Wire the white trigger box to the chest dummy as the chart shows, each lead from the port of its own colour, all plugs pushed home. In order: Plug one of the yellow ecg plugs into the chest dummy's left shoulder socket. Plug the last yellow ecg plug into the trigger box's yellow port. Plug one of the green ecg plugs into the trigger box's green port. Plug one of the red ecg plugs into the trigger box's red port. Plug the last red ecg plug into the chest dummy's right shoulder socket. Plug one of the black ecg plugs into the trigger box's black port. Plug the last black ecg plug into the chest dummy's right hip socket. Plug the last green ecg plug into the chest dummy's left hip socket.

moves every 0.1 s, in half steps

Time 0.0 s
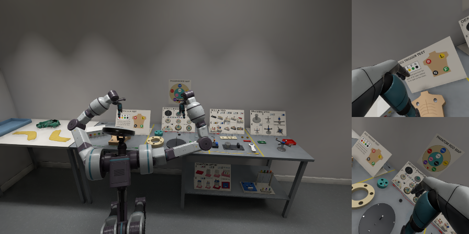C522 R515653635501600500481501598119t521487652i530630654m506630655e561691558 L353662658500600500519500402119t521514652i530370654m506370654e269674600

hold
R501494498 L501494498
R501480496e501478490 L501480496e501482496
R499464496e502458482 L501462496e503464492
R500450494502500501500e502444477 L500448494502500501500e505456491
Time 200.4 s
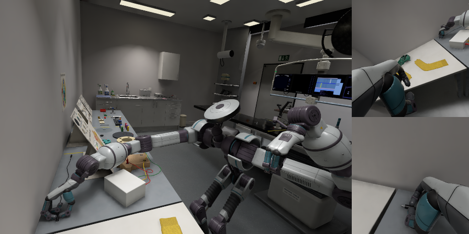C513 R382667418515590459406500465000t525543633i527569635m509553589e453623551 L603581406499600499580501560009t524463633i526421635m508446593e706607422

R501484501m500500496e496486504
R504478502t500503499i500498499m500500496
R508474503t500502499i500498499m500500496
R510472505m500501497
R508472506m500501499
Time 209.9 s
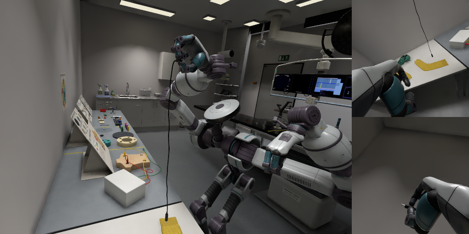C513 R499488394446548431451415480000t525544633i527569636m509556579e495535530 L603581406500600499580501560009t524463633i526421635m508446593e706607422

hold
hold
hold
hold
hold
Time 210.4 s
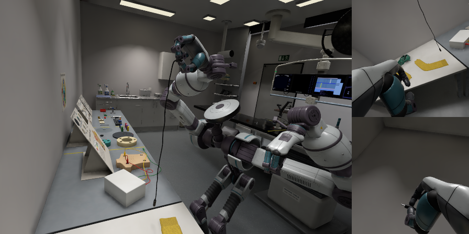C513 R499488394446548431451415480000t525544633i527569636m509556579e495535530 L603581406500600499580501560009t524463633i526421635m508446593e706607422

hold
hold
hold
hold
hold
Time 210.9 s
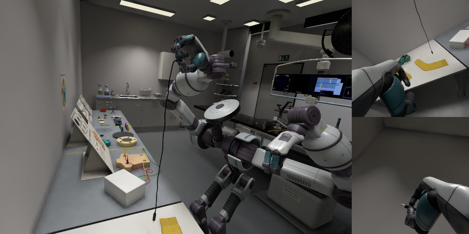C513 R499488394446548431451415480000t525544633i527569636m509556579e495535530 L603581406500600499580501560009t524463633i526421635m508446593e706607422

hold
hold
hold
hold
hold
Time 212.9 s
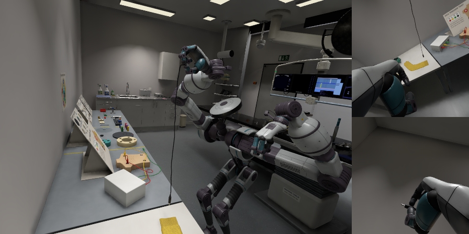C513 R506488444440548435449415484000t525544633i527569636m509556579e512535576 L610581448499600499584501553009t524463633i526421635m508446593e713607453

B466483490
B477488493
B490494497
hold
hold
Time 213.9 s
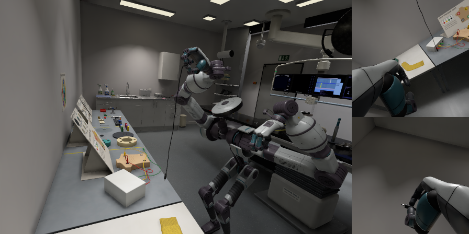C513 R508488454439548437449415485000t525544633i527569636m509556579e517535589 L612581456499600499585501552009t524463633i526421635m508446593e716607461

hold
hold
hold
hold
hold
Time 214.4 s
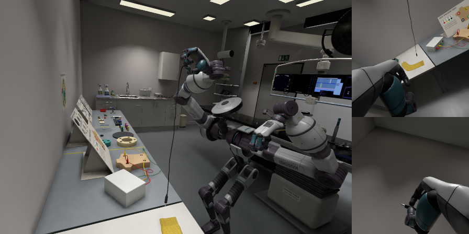C513 R508488453439548437449415485000t525544633i527569636m509556579e517535589 L612581456499600500585501552009t524463633i526421635m508446593e716607461

hold
hold
hold
hold
hold
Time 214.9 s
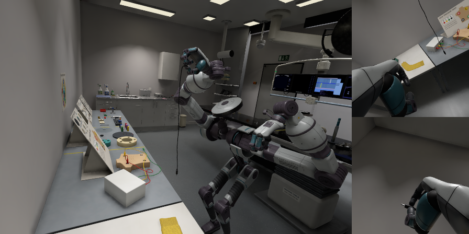C513 R508488453439548437449415485000t525544633i527569636m509556579e517535589 L612581456499600500585501552009t524463633i526421635m508446593e716607461

hold
hold
hold
hold
hold
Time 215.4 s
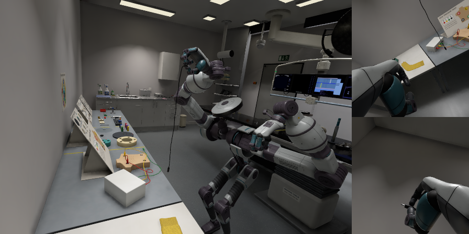C513 R508488453439548437449415485000t525544633i527569636m509556579e517535589 L612581456499600500585501552009t524463633i526421635m508446593e716607461

hold
hold
hold
hold
hold
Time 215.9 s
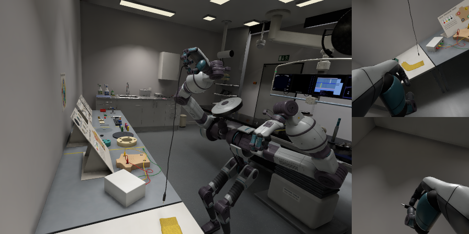C513 R508488453439548437449415485000t525544633i527569636m509556579e517535589 L612581456499600500585501552009t524463633i526421635m508446593e716607461

hold
hold
hold
hold
hold
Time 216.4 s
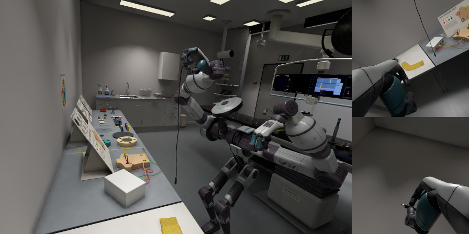C513 R508488453439548437449415485000t525544633i527569636m509556579e517535589 L612581456499600500585501552009t524463633i526421635m508446593e716607461

hold
hold
hold
hold
hold
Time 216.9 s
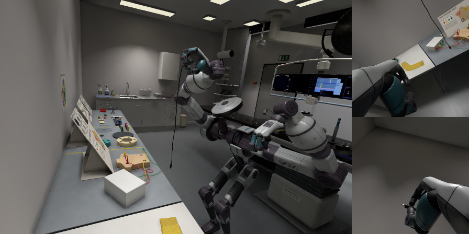C513 R508488453439548437449415485000t525544633i527569636m509556579e517535589 L612581456499600500585501552009t524463633i526421635m508446593e716607461

hold
hold
hold
hold
hold
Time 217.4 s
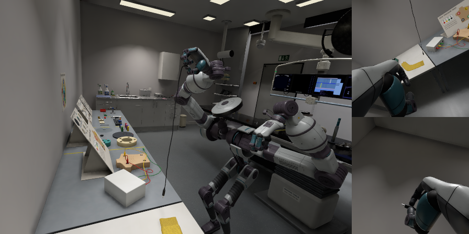C513 R508488453439548437449415485000t525544633i527569636m509556579e517535589 L612581456499600500585501552009t524463633i526421635m508446593e716607461

hold
hold
hold
hold
hold
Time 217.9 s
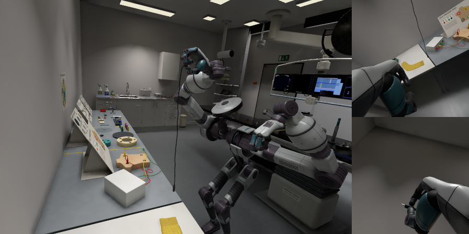C513 R508488453439548437449415485000t525544633i527569636m509556579e517535589 L612581456499600500585501552009t524463633i526421635m508446593e716607461

hold
hold
hold
hold
hold
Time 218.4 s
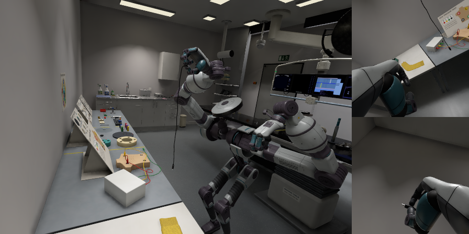C513 R508488453439548437449415485000t525544633i527569636m509556579e517535589 L612581456499600500585501552009t524463633i526421635m508446593e716607461

hold
hold
hold
hold
hold
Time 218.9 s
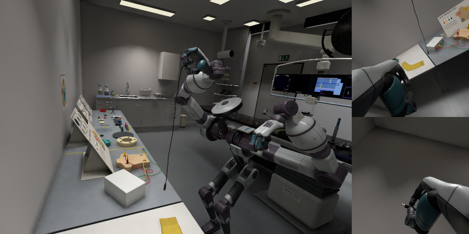C513 R508488453439548437449415485000t525544633i527569636m509556579e517535589 L612581456499600500585501552009t524463633i526421635m508446593e716607461

hold
hold
hold
hold
hold
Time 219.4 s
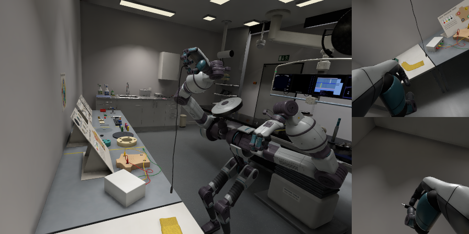C513 R508488453439548437449415485000t525544633i527569636m509556579e517535589 L612581456499600500585501552009t524463633i526421635m508446593e716607461

hold
hold
hold
hold
hold
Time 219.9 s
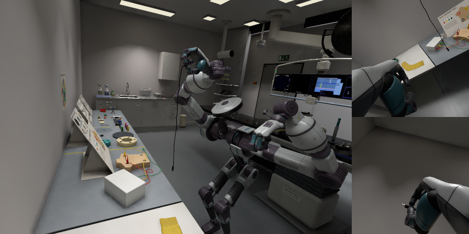C513 R508488453439548437449415485000t525544633i527569636m509556579e517535589 L612581456499600500585501552009t524463633i526421635m508446593e716607461

hold
hold
hold
hold
hold
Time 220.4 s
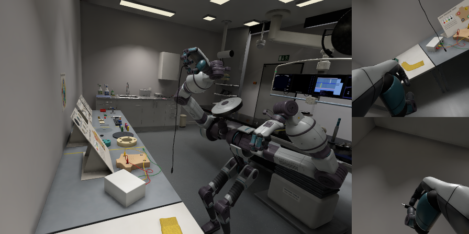C513 R508488453439548437449415485000t525544633i527569636m509556579e517535589 L612581456499600500585501552009t524463633i526421635m508446593e716607461

hold
hold
hold
hold
hold
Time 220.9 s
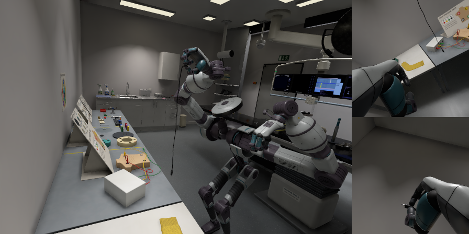C513 R508488453439548437449415485000t525544633i527569636m509556579e517535589 L612581456499600500585501552009t524463633i526421635m508446593e716607461

hold
hold
hold
hold
hold
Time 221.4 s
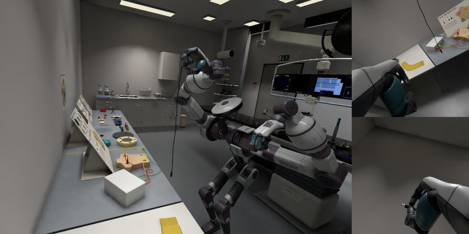C513 R508488453439548437449415485000t525544633i527569636m509556579e517535589 L612581456499600500585501552009t524463633i526421635m508446593e716607461

hold
hold
hold
hold
hold
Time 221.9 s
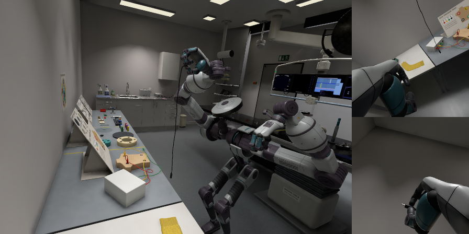C513 R508488453439548437449415485000t525544633i527569636m509556579e517535589 L612581456499600500585501552009t524463633i526421635m508446593e716607461

hold
hold
hold
hold
hold
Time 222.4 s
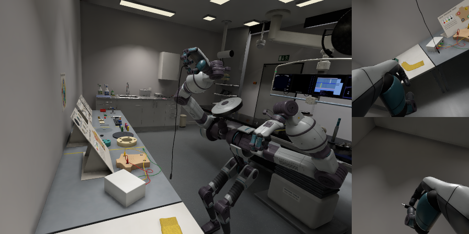C513 R508488453439548437449415485000t525544633i527569636m509556579e517535589 L612581456499600500585501552009t524463633i526421635m508446593e716607461

hold
hold
hold
hold
hold
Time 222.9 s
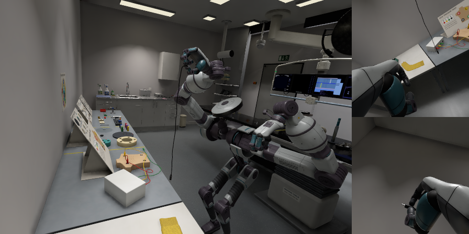C513 R508488453439548437449415485000t525544633i527569636m509556579e517535589 L612581456499600500585501552009t524463633i526421635m508446593e716607461

hold
hold
hold
hold
hold
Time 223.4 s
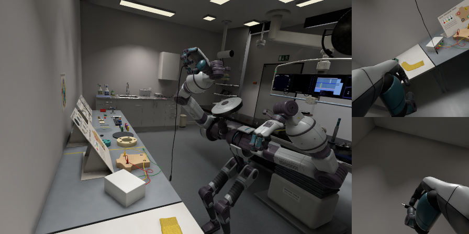C513 R508488453439548437449415485000t525544633i527569636m509556579e517535589 L612581456499600500585501552009t524463633i526421635m508446593e716607461

hold
hold
hold
Rt499506497
hold
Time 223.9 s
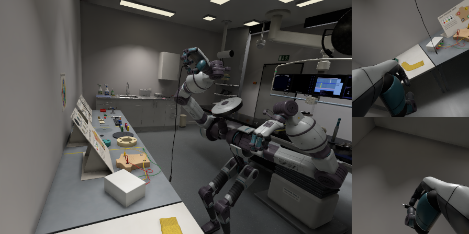C513 R508488453439548437449415485000t525544633i527569636m509556579e517535589 L612581456499600500585501552009t524463633i526421635m508446593e716607461

hold
hold
hold
hold
hold
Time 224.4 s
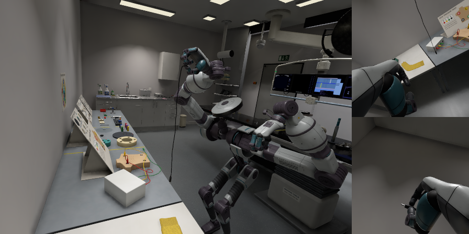C513 R508488453439548437449415485000t525544633i527569636m509556579e517535589 L612581456499600500585501552009t524463633i526421635m508446593e716607461

hold
R498520507e480522499
R495540512e463542498
R491552514t501507497
R489552515t501508496i502491495
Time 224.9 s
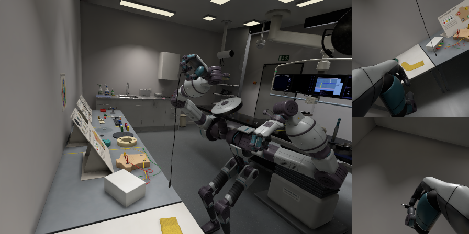C513 R507496456439548436449415485000t525544633i527569636m509556579e511541590 L612581456499600500585501552009t524463633i526421635m508446593e716607461

R492546515t501510495i502490494
R498540513t501511494i502489493
R500524508t501513494i503487493
R500512503t501509496i502490495m500500499
R500506500t500507497i501492496
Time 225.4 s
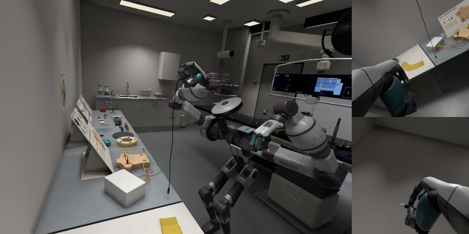C513 R506504458439548436449415485000t525544633i529569636m509556578e506546592 L612581456499600500585501552009t524463633i526421635m508446593e716607461

R499506501t500506497i499494496
R499506501
R499504501
R501504501
R501506501
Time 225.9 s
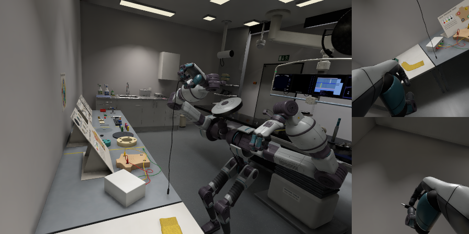C513 R506505459439548437449415485000t524544633i528569636m509556578e505546592 L612581456499600500585501552009t524463633i526421635m508446593e716607461

R500506503
R499504501
R499504501
R500506500e498498504
R500506500e498498504
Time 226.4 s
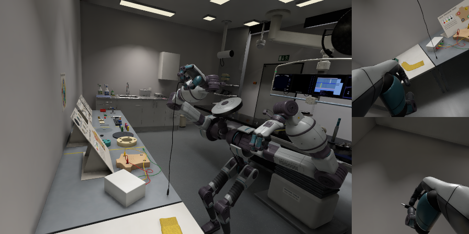C513 R506507459439548437449415485000t524544633i528569636m509556578e504547593 L612581456499600500585501552009t524463633i526421635m508446593e716607461

R500504503e498498504
R500506503
R499506501
R499506501
R500504500
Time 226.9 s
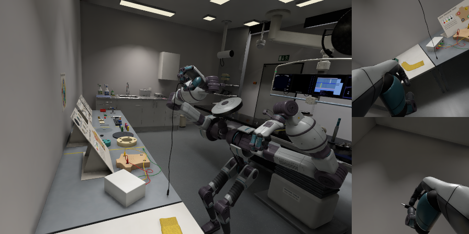C513 R506508459439548437449415485000t524544633i528569636m509556578e504547594 L612581456499600500585501552009t524463633i526421635m508446593e716607461

R501504501
R501506501
R499506501
R499506501
R500506500
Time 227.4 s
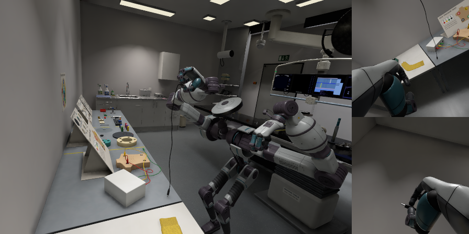C513 R506510460439548437449415485000t524544633i528569636m509556578e503548594 L612581456499600500585501552009t524463633i526421635m508446593e716607461

R500504500t502506497
R500502500
hold
hold
hold
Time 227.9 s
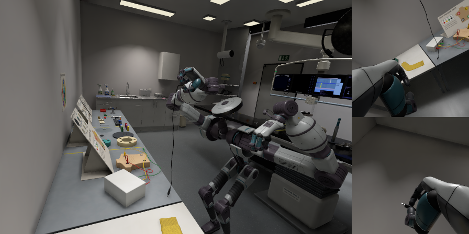C513 R506510460439548437449415485000t525544633i528569636m509556578e503548594 L612581456499600500585501552009t524463633i526421635m508446593e716607461

hold
hold
R488508522499502499500
R474516545500502497500e471510540
R462520559500504494500i501493496e465512551
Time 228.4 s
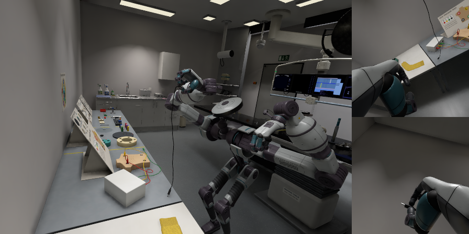C513 R502512466439549437448416485000t525544633i528569636m509556578e500550598 L612582455499600500585501552009t524463633i526421635m508446593e716607461

R460524563499504493500t501508496i501491495e466512552
R464530562499506493500t501510495i501490494
R464534559502508493500t502511494i502489493
R467534556502508493500t502513494i503488493
R469538558500508492500t502514493i503486492e474518545
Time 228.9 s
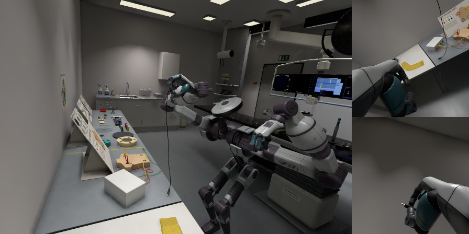C513 R493521482439552440442419489000t526544633i530569636m509556578e490555611 L612581456499600500585501552009t524463633i526421635m508446593e716607461

R467544562500510492500i502486491e475518547
R465550566502512490500e475522547
R465560569502514487500e475528544
R467568571501516486500e477530543
R468574569501518486500e478532539
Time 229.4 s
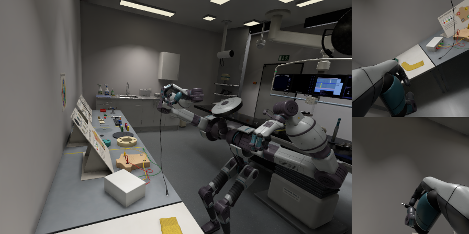C513 R484537501438558447433425497000t525544633i527568636m509556578e483562624 L612581456499600500585501552009t524463633i526421635m508446593e716607461

R470576568502520485500e480532534
R473580565502522485500e482534527
R476582562502522485500e483536526
R476586560502522485500e485536525
R477586558504522483500e486534523
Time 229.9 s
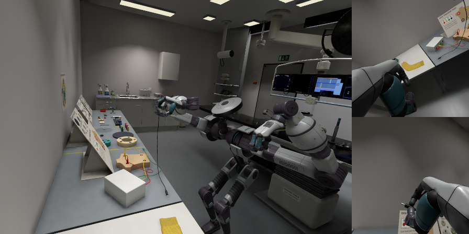C513 R477560519437566459425435510000t525544633i527568636m509556578e477573633 L612581456499600500585501552009t524463633i526421635m508446593e716607461

R477584558501522483500e492510536
R476586557501522483500e505472550
R472586550502522482500e510456550
R470588541501522477500e511462536
R466592522500520473500e510470520
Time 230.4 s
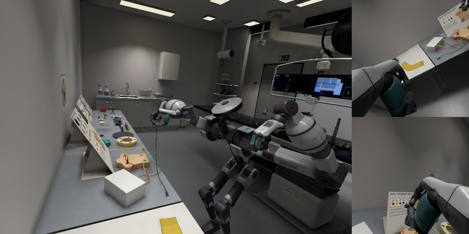C513 R469584533443577470418449526000t525544633i527568636m509556578e478569645 L612581456499600500585501552009t524463633i526421635m508446593e716607461

R463590509499520472500e507480507
R461590495499518472500e505488493
R460586485497516470500e497510484
R462586475496516469500e497510476
R462586470492516467500e494520473
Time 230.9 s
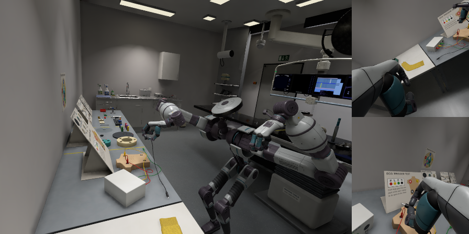C513 R460609530461589476413473541000t525544633i527568636m509556578e478568643 L612581456500600499585501552009t524463633i526421635m508446593e716607461

R466578466489514467500e490536471
R471576462490514466500
R475568461489514467500
R481564458488512465500
R484566458486512467500e492550470
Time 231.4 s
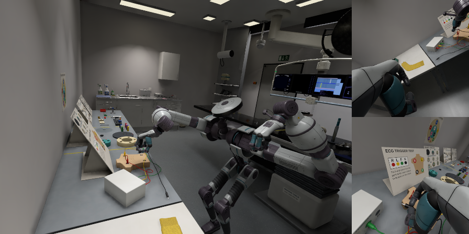C513 R454629519488595470416506554000t525544633i527568636m509556578e475581634 L612581456500600499585501552009t524463633i526421635m508446593e716607461

R487570458486510470500e493550474
R489572464489508475500e494548478
R490574471493506480500
R490572477495504488500
R492570483496504493500
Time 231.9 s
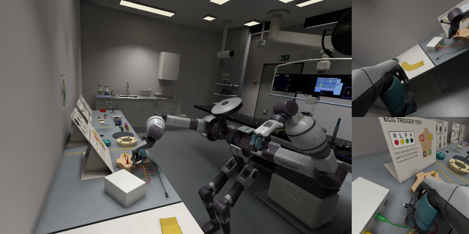C513 R452649510504593464423526558000t525544633i527568636m509556578e474594628 L612581456499600499585501552009t524463633i526421635m508446593e716607461

R495560488e499530496
R495548494499500499500t502512494i503488492e499520499
R497528497t501510495i502489494
Rt501509496i501490494
Rt500506498i499493496
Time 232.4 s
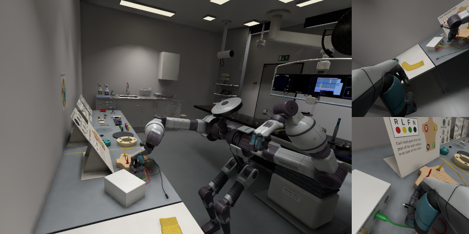C513 R451657509505593463423527558000t525544633i528568636m509556578e473599626 L612581456499600500585501552009t524463633i526421635m508446593e716607461

hold
Rt501506497i500494496
hold
hold
hold
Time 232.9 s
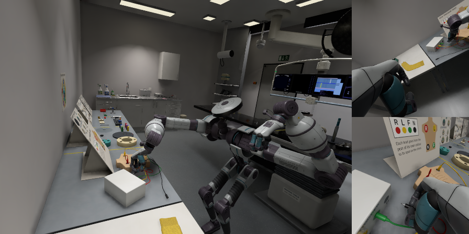C513 R451657509505593463423527558000t525544633i527569636m509556578e473599626 L612581456499600500585501552009t524463633i526421635m508446593e716607461

R492500485499500501500
R484502471
R482504465499500501500
R482502468
R483500475
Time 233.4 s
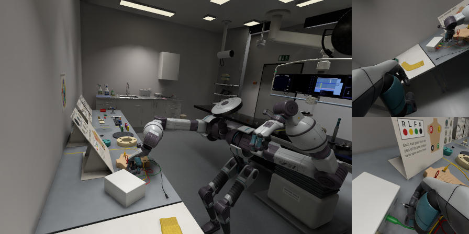C513 R447658502504592462423527558000t525544633i527569636m509556578e475600620 L612581455500600500585501552009t524463633i526421635m508446593e716607461

R487500482
R493500490
hold
hold
hold
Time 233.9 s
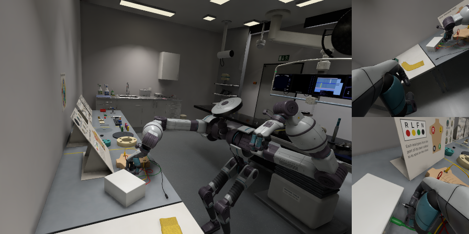C513 R446658500504592462423527558000t525544633i527569636m509556578e475600618 L612581456499600500585501552009t524463633i526421635m508446593e716607461

hold
hold
hold
R499500499
R499502496
R497502494
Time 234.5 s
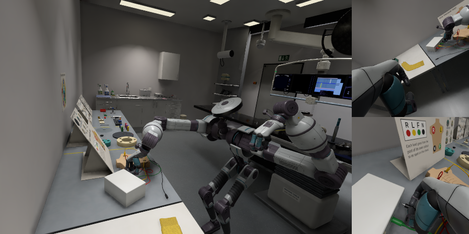C513 R446658499504592462423527558000t525544633i527569636m509556578e475601617 L612581456499600500585501552009t524463633i526421635m508446593e716607461

R496500496
R495498494e503490497
R496500493e503490494
R496498493500498500500e502498493
R495502494
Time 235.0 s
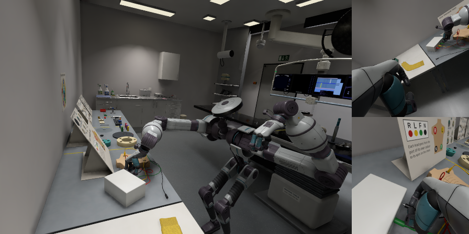C513 R444658498504592462423527557000t525544633i527569636m509556578e476600616 L612581456499600500585501552009t524463633i526421635m508446593e716607461

R493500493i502493496
R493500493t501508496i502491495
Rt501510495i502490494
Rt502511495i502488493
Rt502512494i502487492
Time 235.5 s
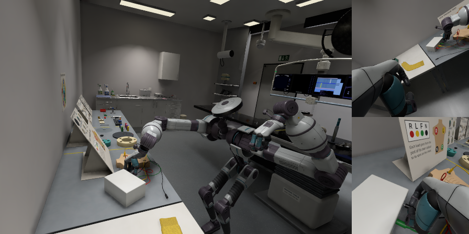C513 R444658497504592462423527557000t525544633i528569636m509556578e476600615 L612581456499600499585501552009t524463633i526421635m508446593e716607461

Rt503514493i503486491
Rt503512494i503487492
Rt503513494
Rt503514493i503486491
R499500496t502514493
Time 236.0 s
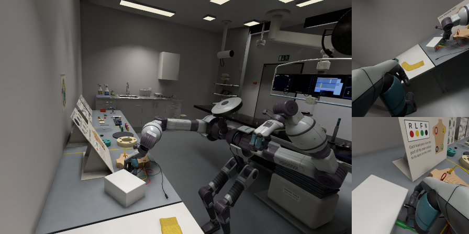C513 R444658497504592462423527557000t524544633i528569636m509556578e476600615 L612581456499600499585501552009t524463633i526421635m508446593e716607461

hold
hold
Rt502510495i502489494
R500500500t501504498i501496498
Rt500499500i500501500
hold
